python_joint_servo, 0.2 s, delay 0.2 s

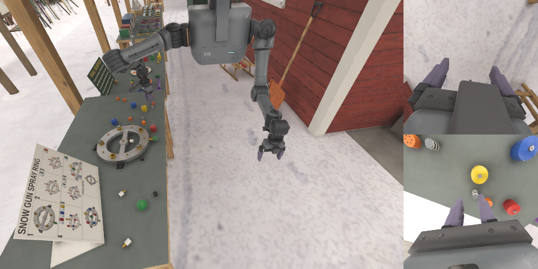R joints 82 52 129 130 68 -24 -40, -37 -484 84, 0 0 -100, -75 -66 0, 34. L joints 20 -1 -5 82 1 -102 4, 542 206 48, 0 0 -100, 0 -100 0, 94. Torso joints 530. Base. Camera 1157 -175 832, -73 4 -69, 8 100 -3
right.servo_j([1.424, 0.905, 2.250, 2.273, 1.180, -0.427, -0.705])
right.gripper.move(0.034)
left.servo_j([0.343, -0.025, -0.082, 1.430, 0.025, -1.774, 0.061])
left.gripper.move(0.094)
torso.move(0.530)
base.move(0.000, 0.000, 0.000)

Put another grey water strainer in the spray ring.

right.servo_j([1.372, 0.986, 2.336, 2.219, 1.139, -0.440, -0.751])
left.servo_j([0.343, -0.024, -0.083, 1.430, 0.025, -1.774, 0.062])
